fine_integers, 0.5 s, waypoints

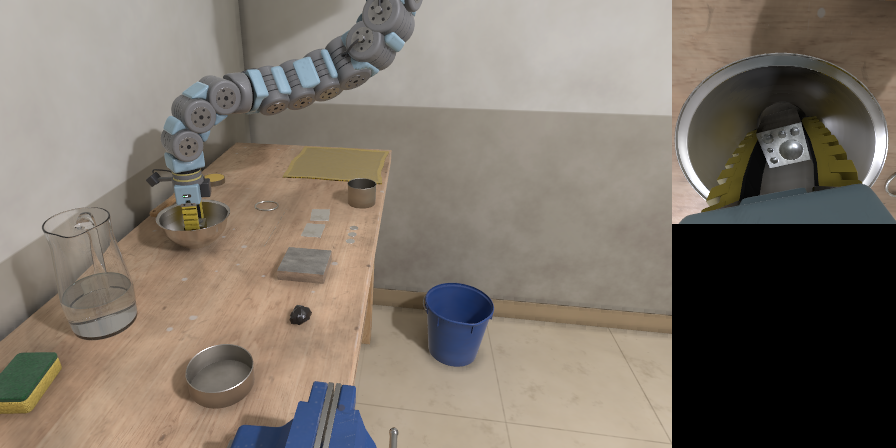R 531 -319 27, 0 0 -100, -79 -61 0, 44. Base. Camera 1219 455 551, -77 -44 -46, -49 87 0
53079,-31894,2749,28144,-13901,-27,4373,0,0,0

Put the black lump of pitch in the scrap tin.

53154,-31907,2841,28148,-13902,-14,5634,-5,17,0
